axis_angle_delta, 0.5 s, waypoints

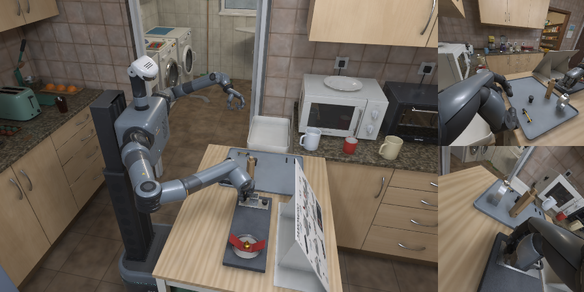R 540 -196 57, 0 0 -100, 28 96 0, 20, tips 16 30 124, 25 65 125, 6 67 125, -13 41 65. L 463 323 222, -1 -66 -75, -98 17 -13, 12, tips 17 -26 108, 26 -66 109, 6 -44 74, -13 -40 66. Base. Camera 551 -1178 1005, -10 82 -56, 99 12 0

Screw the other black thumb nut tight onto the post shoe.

right position: 0.0 0.1 0.1; rotation: 0.00 0.00 -1.00 7.0; gripper: 3.0; thumb: 0.2 -0.6 0.0; index: 0.0 0.3 0.0; middle: 0.0 0.4 0.0; ring: 0.0 0.0 0.1
left position: 0.1 0.1 0.0; rotation: 0.66 -0.75 0.01 0.4; gripper: 1.2; thumb: 0.0 0.0 0.0; index: 0.0 0.0 0.0; middle: 0.0 0.0 0.0; ring: 0.0 0.0 -0.1
base: 0.0 0.0 0.0
